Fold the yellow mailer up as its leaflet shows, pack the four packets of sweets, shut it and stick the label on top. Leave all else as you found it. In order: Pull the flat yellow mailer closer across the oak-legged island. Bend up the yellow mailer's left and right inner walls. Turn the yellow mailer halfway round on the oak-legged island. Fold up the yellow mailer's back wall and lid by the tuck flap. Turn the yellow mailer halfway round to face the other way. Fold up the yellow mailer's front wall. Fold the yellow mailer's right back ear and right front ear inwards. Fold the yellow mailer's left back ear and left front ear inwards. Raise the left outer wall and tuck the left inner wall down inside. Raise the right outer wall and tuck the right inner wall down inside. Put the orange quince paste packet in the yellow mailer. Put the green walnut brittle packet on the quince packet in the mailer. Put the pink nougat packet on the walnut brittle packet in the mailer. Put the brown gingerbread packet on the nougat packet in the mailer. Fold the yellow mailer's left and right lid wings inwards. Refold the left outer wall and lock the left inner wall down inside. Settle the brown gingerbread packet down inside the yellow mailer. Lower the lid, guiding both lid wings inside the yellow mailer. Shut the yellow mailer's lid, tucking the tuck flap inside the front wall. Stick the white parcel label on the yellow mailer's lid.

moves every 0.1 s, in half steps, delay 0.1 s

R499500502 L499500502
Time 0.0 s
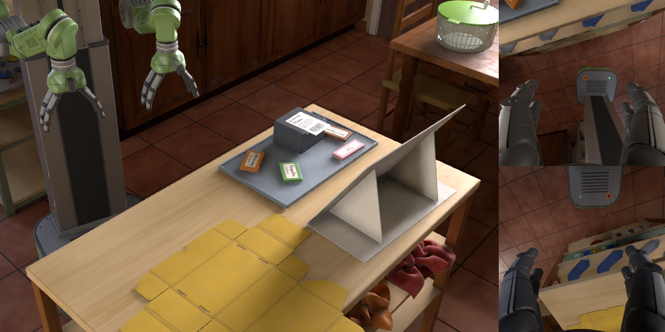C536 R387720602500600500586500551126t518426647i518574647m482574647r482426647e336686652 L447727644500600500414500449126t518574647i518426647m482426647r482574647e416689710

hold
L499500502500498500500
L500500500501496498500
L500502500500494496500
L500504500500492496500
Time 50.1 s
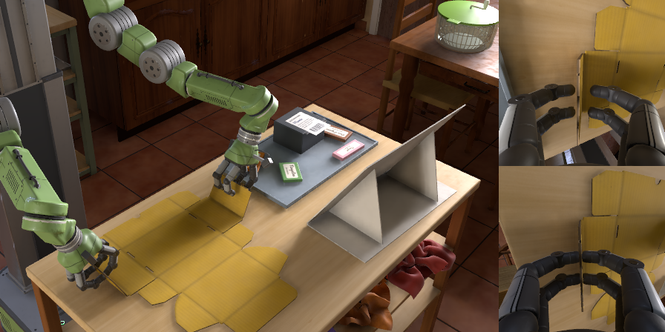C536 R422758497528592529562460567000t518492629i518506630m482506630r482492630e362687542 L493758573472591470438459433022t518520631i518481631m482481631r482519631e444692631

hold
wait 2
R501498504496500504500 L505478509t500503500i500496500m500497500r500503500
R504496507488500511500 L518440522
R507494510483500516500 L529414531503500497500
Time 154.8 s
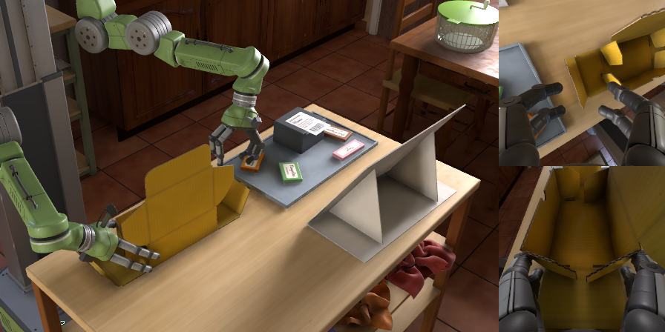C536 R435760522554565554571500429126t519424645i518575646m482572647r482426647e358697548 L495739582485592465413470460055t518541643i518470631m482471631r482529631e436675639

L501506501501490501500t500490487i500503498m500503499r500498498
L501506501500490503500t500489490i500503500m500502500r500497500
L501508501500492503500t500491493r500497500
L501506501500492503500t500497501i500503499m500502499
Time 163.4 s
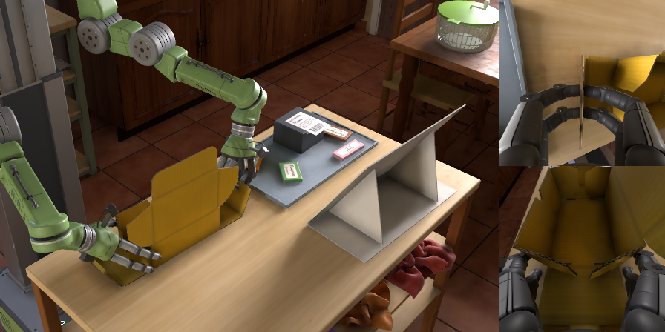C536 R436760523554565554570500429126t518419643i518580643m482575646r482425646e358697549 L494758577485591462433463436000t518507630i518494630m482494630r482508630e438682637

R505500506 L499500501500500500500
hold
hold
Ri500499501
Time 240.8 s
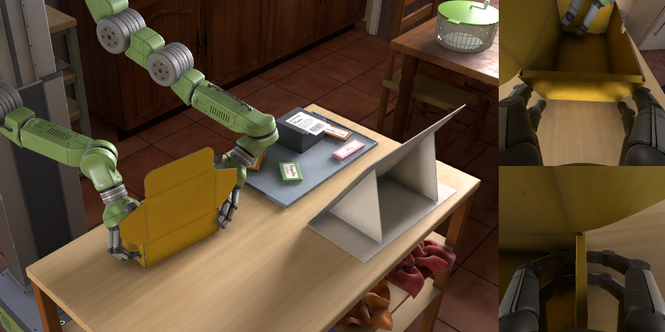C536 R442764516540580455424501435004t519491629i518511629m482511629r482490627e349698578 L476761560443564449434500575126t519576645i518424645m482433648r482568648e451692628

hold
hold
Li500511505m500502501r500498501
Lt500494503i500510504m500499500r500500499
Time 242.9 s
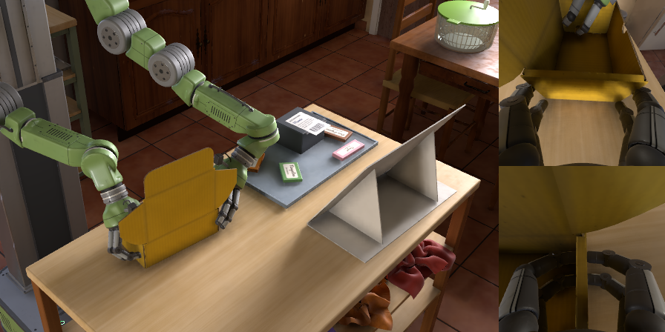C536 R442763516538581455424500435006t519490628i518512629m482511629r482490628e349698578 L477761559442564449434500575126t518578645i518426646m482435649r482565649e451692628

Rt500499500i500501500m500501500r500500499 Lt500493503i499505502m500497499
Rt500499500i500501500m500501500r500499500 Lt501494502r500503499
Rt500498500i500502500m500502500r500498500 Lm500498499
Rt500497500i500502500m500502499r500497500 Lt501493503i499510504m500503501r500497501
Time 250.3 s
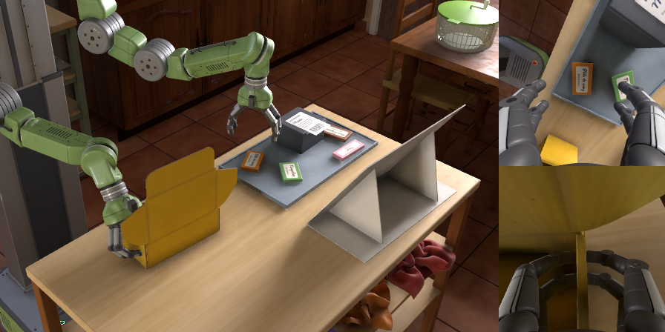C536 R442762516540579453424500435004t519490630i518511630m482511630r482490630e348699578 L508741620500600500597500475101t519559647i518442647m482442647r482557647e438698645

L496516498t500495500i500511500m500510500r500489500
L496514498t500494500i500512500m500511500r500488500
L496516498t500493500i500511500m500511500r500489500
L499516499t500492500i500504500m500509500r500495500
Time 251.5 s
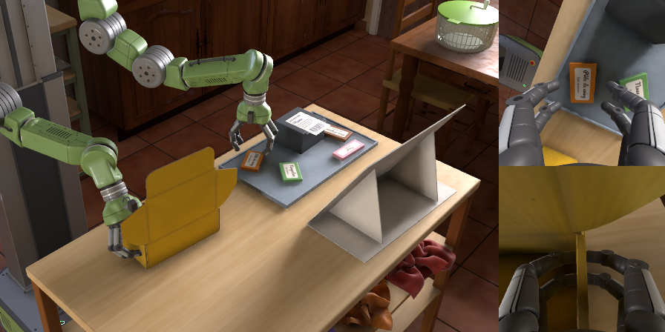C536 R442762516540579453424500435004t519490630i518511630m482511630r482490630e348699578 L508752619500600500597500475065t519542647i518461647m482461647r482539646e436703645

L496516498
L497516500
L499516499
L496516498
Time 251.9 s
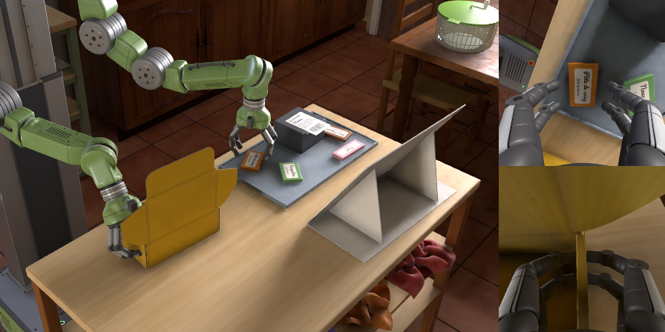C536 R442762516540579453424500435004t519490630i518511630m482511630r482490630e348699578 L507756619500600500597500475067t519542647i518459647m482459647r482541647e436704645

L496516498
L497518500
L497518500
L497518500
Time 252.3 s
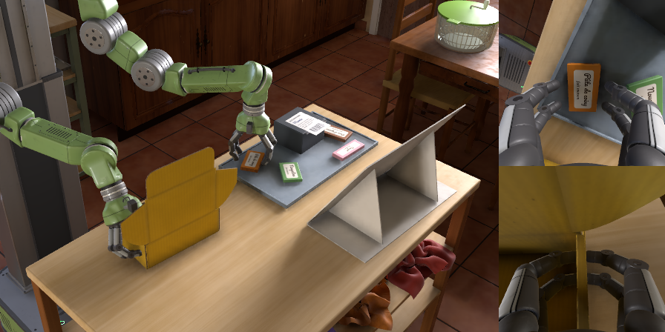C536 R442762516540579453424500435004t519490630i518511630m482511630r482490630e348699578 L507761619500600500597500475067t519542647i518459647m482459647r482541647e435706645

L497516500
L499508501
hold
hold
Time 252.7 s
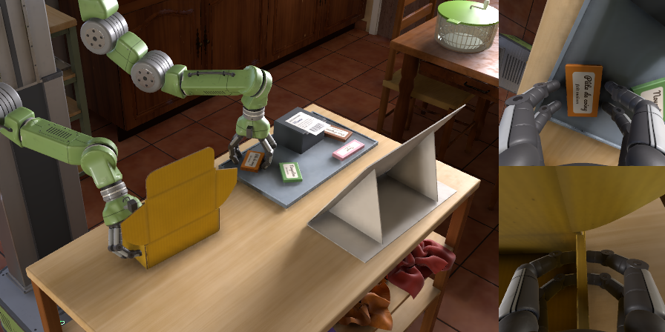C536 R442762516540579453424500435004t519490630i518511630m482511630r482490630e348699578 L507763619500600500597500475066t519541647i518460647m482459647r482541647e435706645

L497500500t500497500i500503500m500503500r500497500
Lt500492500i500508500m500508500r500492500
Lt500488500i500512500m500512500r500488500
Lt500488500i500512500m500512500r500488500
Lt500498500i500503500m500503500r500497500
Lt500496498i500508498m500507498r500493498
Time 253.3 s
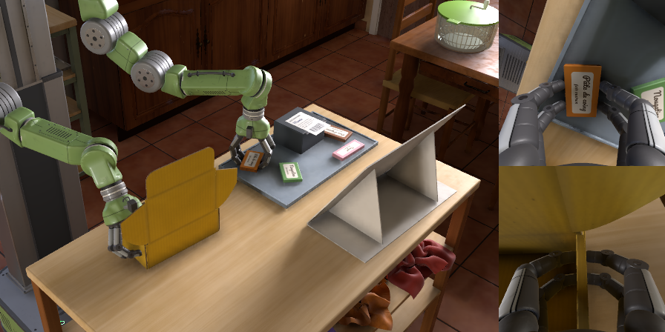C536 R442762516540579453424500435004t519490630i518511630m482511630r482490630e348699578 L507763619500600500597500475048t519532646i518469646m482469646r482532646e435707645

Lt500492498i500514497m500513497r500487497
Lt500490497i500516496m500514496r500485496
Rr499516489 Lt500490498m500513497r500486497
Li500514497
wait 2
L499448501
L496400496500498500500
L485386478500486500500
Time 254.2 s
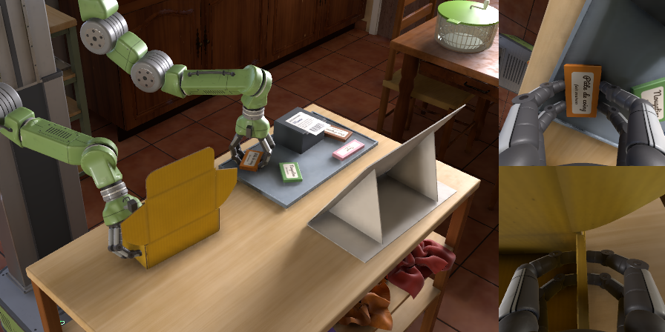C536 R442762516540579453424500435004t519490630i518511630m482511630r482490630e348699578 L507753618500600500597500476047t519532646i518469646m482469646r482532646e435703645

L469404455500474500500
L453436427500458500500
L440468405500446503500
L436484398500442503500
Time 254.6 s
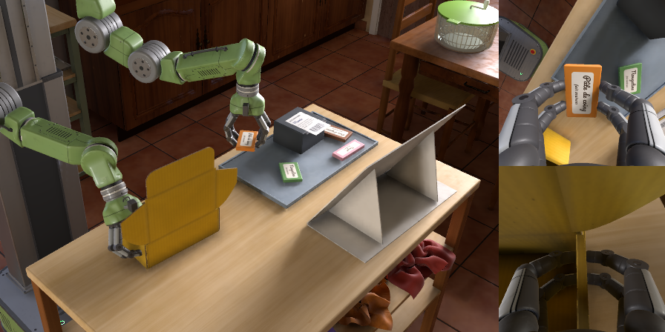C536 R442762516540579453424500435004t519490630i518511630m482511630r482490630e348699578 L498739604500600500600500505047t519532646i518469646m482469646r482532646e432695640

L435486396499442501500
L434488398499448501500
L434490398499458501500
L436492398500468500500
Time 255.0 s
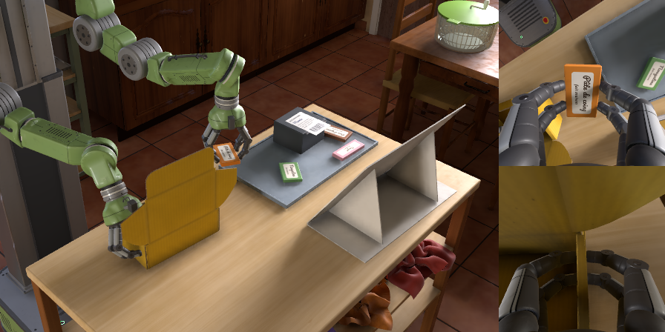C536 R442762516540579453424500435004t519490630i518511630m482511630r482490630e348699578 L485737582500600500591500541047t519532646i518469646m482469646r482532646e428690632

L435494396499476501500
L434494398499478501500
L435496399497480500500
L435500399497480500500
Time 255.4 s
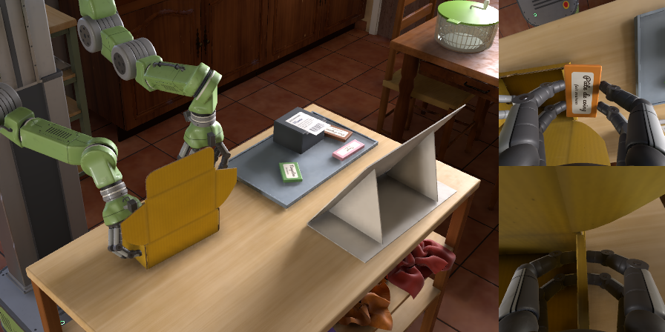C536 R442762516540579453424500435004t519490630i518511630m482511630r482490630e348699578 L471737560500600501583500556047t519532646i518469646m482469646r482532646e426686621

L439508404497482500500
L455544429499486501500
L473580460499492501500
L489584486
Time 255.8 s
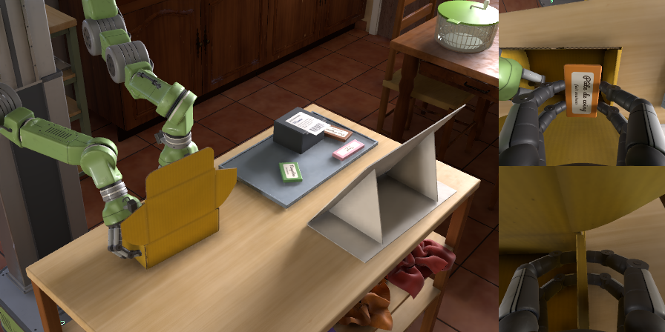C536 R442762516540579453424500435004t519490630i518511630m482511630r482490630e348699578 L461746544499600501576500565047t519532646i518469646m482469646r482532646e425686611

L499566499
L501558504497500497500
L501554504
L500542503
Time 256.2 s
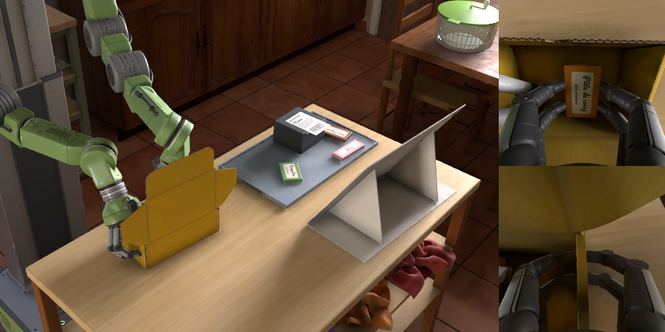C536 R442762516540579453424500435004t519490630i518511630m482511630r482490630e348699578 L461760543500600500576500565047t519532646i518469646m482469646r482532646e424691611

L500530503
L500516503
hold
hold
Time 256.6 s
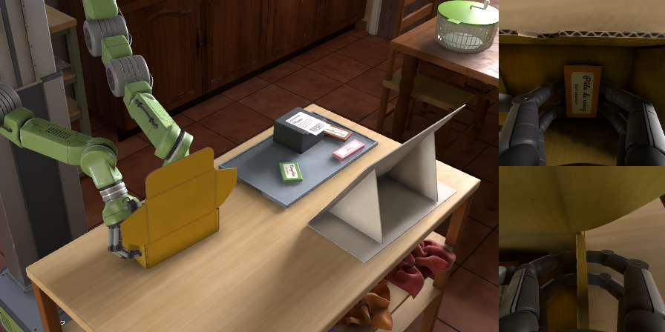C536 R442762516540579453424500435004t519490630i518511630m482511630r482490630e348699578 L461764543500600500576500565047t519532646i518469646m482469646r482532646e424693611

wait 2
Lt500493498i500511497m500510498r500489498
Lt500498500i500504500m500503500r500496500
Lt500501500i500499500m500499500r500501500
Lt500501500i500499500m500499500r500501500
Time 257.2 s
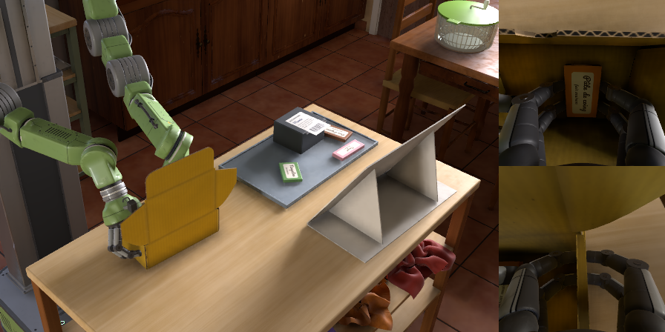C536 R442762516540579453424500435004t519490630i518511630m482511630r482490630e348699578 L461764543500600500576500565050t519533647i518467647m482467647r482533647e424693611

Rt500505498i499487493m499487492r499517488 Lt500502500i500498500m500498500r500502500
Lt500502500i500498500m500498500r500502500
Lt500504500i500496500m500496500r500504500
Li500496500
Lm500497500
hold
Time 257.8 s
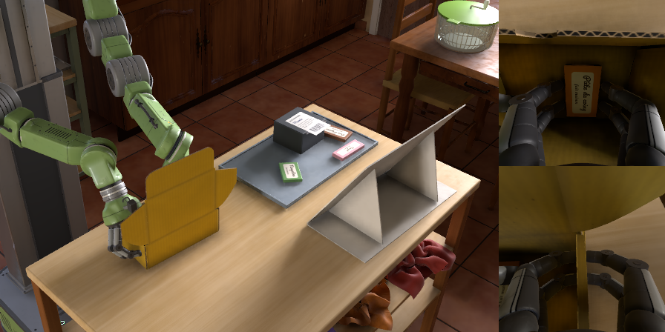C536 R442762516540579453424500435004t519490630i518510630m482511630r482490630e348699578 L461764543500600500576500565059t519538646i518463647m482463647r482537647e424693611

L499494501
L497464503
L497432503
L499416501
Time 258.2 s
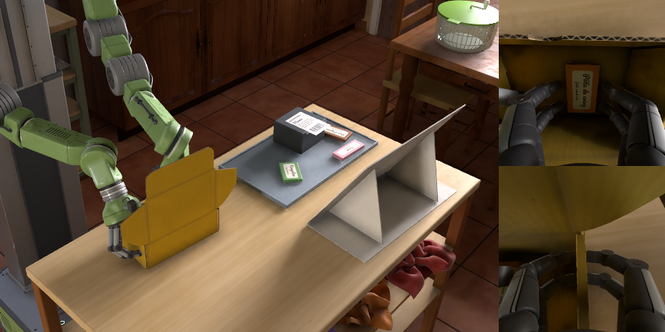C536 R442762516540579453424500435004t519490630i518510630m482511630r482490630e348699578 L461757543501600500576500565059t519538646i518463647m482463647r482538646e424691612

L500412506t500503500i500497500m500497500r500503500
R503498494 L509410519501502501500t500504500i500496500m500496500r500504500
R507498487500498500500 L524414537501504501500
R509496486500496500500 L546446561501508501500
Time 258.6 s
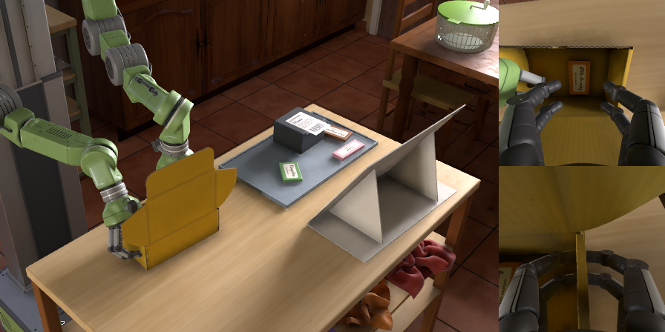C536 R443762514540579453424500435004t519490630i518510630m482511630r482490630e349699577 L465737549501600499577500564066t519541646i518459647m482459647r482541646e424684614

R510496488500496500500 L567480583501510501500
R510496488500496500500 L577498593501512501500
R510496485500496500500 L577500593500512500500
R509498486500496500500 L575500594500514500500
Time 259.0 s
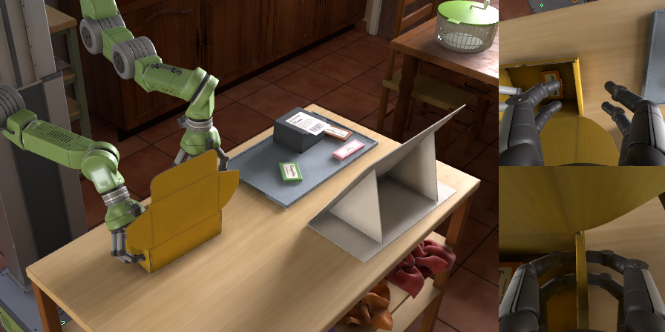C536 R445762511541579455426500432004t519490630i518510630m482511630r482490630e351699576 L479736565500600499582501557067t519541646i518459647m482459647r482541646e429685624

R509496486500496500500 L569500597501514499500
R508498485 L554500603501516499500
R508496485500498500500 L538500610501518499500
R509496486500496500500 L527500615501520499500
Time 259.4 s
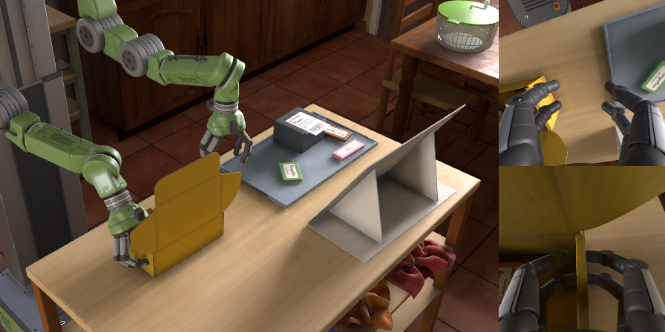C536 R448762508543579456428500430004t519490630i518510630m482511630r482490630e354698573 L492737590500600499589501545067t519541646i518459647m482459647r482541646e431688634

R509496486500496500500 L522502617503522500500
R508498485500496500500 L521502618503522500500
R506498486 L518500607503520500500
R505496490 L511500567501512499500
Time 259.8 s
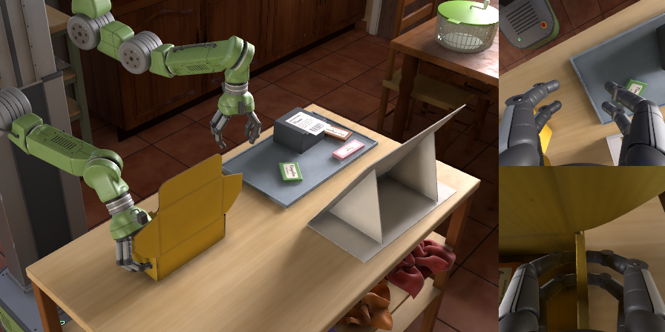C536 R450761505544579457430500429004t519490630i518510630m482511630r482490630e357698571 L497737614500600499595501531067t519542646i518459647m482459647r482541646e428691644

L501500524
Le509520497
Le510518496
L499498499
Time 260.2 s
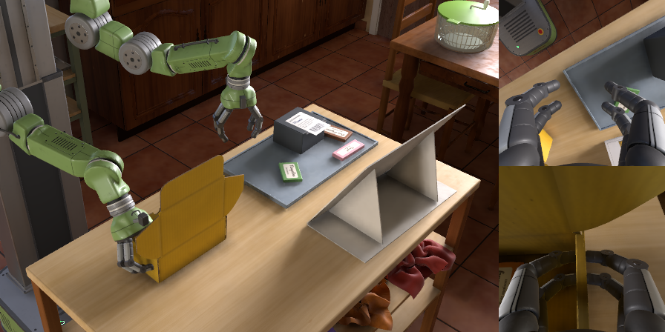C536 R450761504544579457430500429004t519490630i518510630m482511630r482490630e357698571 L497737615500600500595500531067t519542646i518459647m482459647r482541646e428694645

hold
Le509506497 B500501500
B502507496
B505518489
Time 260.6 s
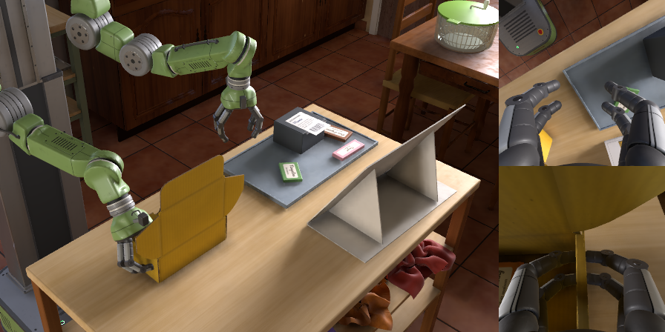C536 R450761504544579456429500429004t519490630i518510630m482511630r482490630e358698571 L498737614501600500595500530067t519542646i518459647m482459647r482541646e429694645

B509530482
B512541476
B514549471
B515553467
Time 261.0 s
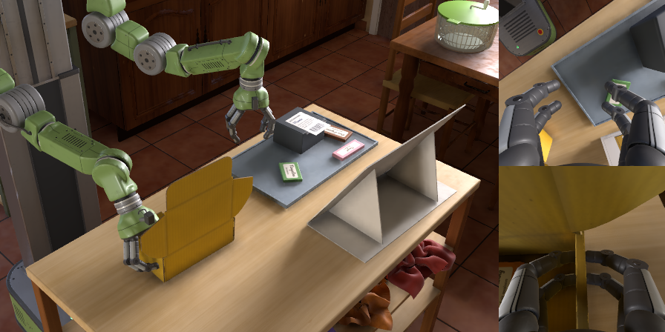C536 R457761507540579453424500435004t519490630i518510630m482511630r482490630e368698579 L513737613500600500597500523067t519542646i518459647m482459647r482541646e445694648

B516554466
B516552468
B514547472
B512539476
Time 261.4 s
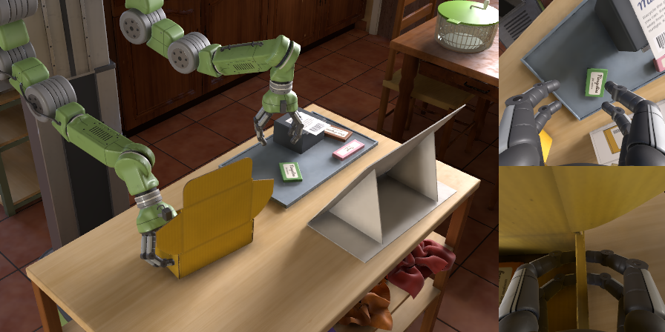C536 R464761509536579450419499441004t519490630i518510630m482511630r482490630e383698589 L528737609500600500599500515067t519542646i518459647m482459647r482541646e465694651

B508529482
L493496500500500500500 B505517490
hold
Rt500506497i499488493m499487493r499517488
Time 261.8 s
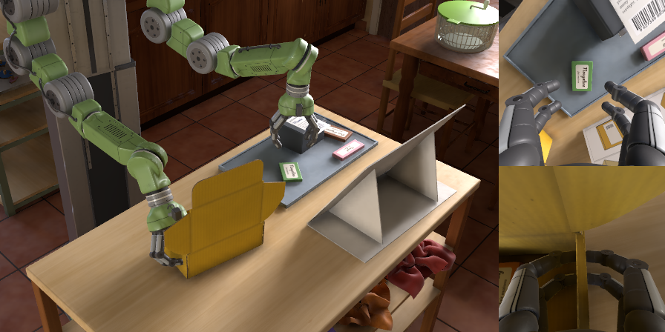C536 R467761509534579449417499444004t519490630i518510630m482511630r482490630e388698593 L535738608499600500599501511067t519542646i518459647m482459647r482541646e473694651

L493494500
hold
hold
hold
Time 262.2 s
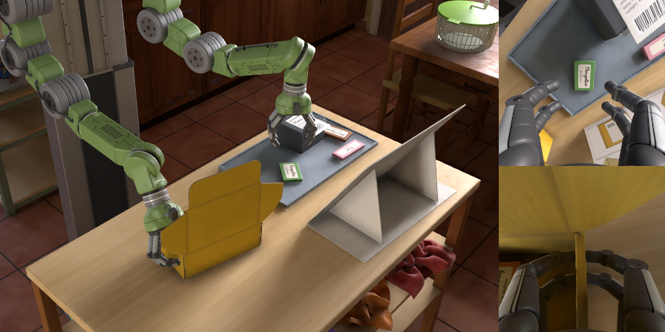C536 R466761509534579449417500444004t519490630i518510630m482511630r482490630e388698592 L534737607500600500599500511067t519542646i518459647m482459647r482541646e473694651

hold
hold
hold
R496500499 L496524502
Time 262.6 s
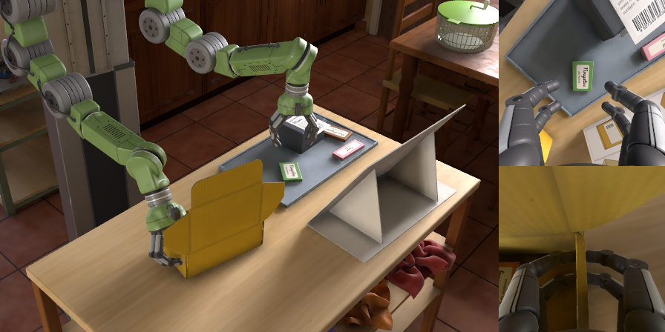C536 R466761509534579449417500444004t519490630i518510630m482511630r482490630e388698592 L534737608500600500599500511067t519542646i518459647m482459647r482541646e473694651

R497504500t500504498i499491495m499491495r499513492 L500552503501498498500
Rt500501499i500497498m500497498r500505497 L500558503
Rt500499500i500501500m500501500r500499500 L499548502
Rt500498500m500501500 L499544502
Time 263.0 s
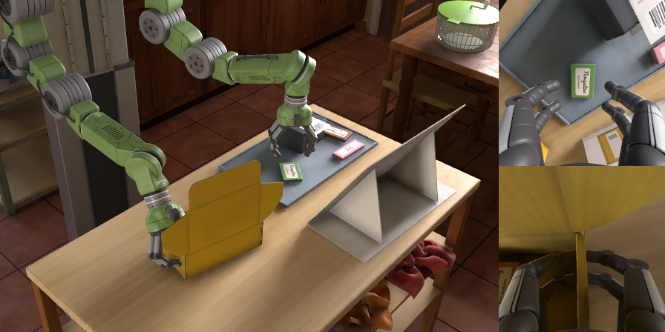C536 R466762509534579449417500444007t519489630i518512631m482512631r482490630e388698592 L535750608500600500599500512067t519542646i518459647m482459647r482541646e472699652

Rt500498500i500501500m500501500r500498500 L497542500
Rt500497500i500502500m500502500r500498500 L497542500
R498498503t500495500i500506500m500506500r500494500 L497540500
R496486509t500491501i500510500m500509500r500488500 L499530502
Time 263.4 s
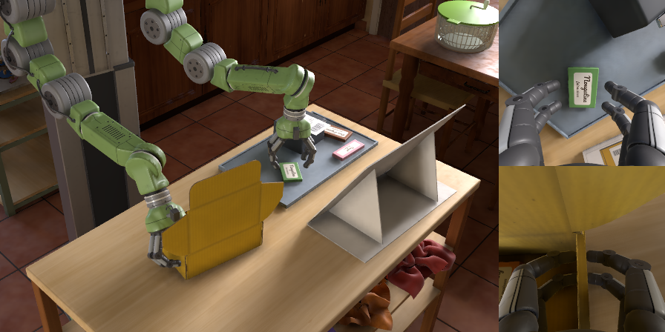C536 R466762509534579449417500444013t519485630i518514631m482515631r482487630e388698592 L535758608500600500599500512067t519542646i518459647m482459647r482541646e472703652

R495472518502498501500i500508500r500490500 L499520502
R491466523502496501500t500495500r500494500 L498514503
R490464525503496500500t500500499i500500499m500501500r500501500 L496512502t500497500i500503500m500503500r500497500
R488466524506498502500t500499500i500502500m500501500r500499501 L497508500t500492500i500508500m500508500r500492500
